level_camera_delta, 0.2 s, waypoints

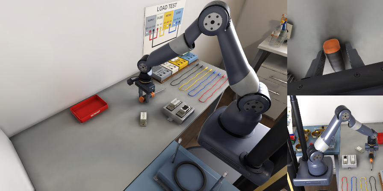R 31 619 692, 0 100 1, -65 0 76, 47. Base. Camera 637, 3 65 76, 100 -5 0

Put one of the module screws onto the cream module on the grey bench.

R500500500499500501500 B500500500
